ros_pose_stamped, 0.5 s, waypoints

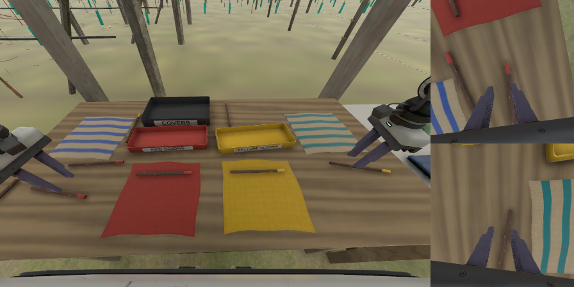R 432 -484 64, 0 1 -100, 99 -16 0, 36. L 348 467 65, 1 -1 -100, -99 13 -1, 36. Base. Head 0 49. Camera 148 0 468, 66 0 -75, 0 -100 0
right_pose: {position: {x: 0.4324, y: -0.4838, z: 0.0643}, orientation: {x: -0.762, y: -0.647, z: -0.001, w: 0.003}}
right_gripper: {position: 0.0360}
left_pose: {position: {x: 0.3485, y: 0.4669, z: 0.0651}, orientation: {x: 0.660, y: -0.751, z: 0.005, w: 0.001}}
left_gripper: {position: 0.0360}
base: {forward: 0.0000, left: 0.0000, turn_left: 0.000}
head: {pan: 0.000, tilt: 0.851}

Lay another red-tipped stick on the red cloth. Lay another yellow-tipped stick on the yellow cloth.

right_pose: {position: {x: 0.4352, y: -0.5422, z: 0.0474}, orientation: {x: -0.771, y: -0.637, z: 0.001, w: 0.001}}
left_pose: {position: {x: 0.3376, y: 0.5184, z: 0.0474}, orientation: {x: 0.649, y: -0.761, z: -0.001, w: -0.001}}
base: {forward: -0.0001, left: 0.0000, turn_left: 0.000}
head: {pan: 0.002, tilt: 0.851}
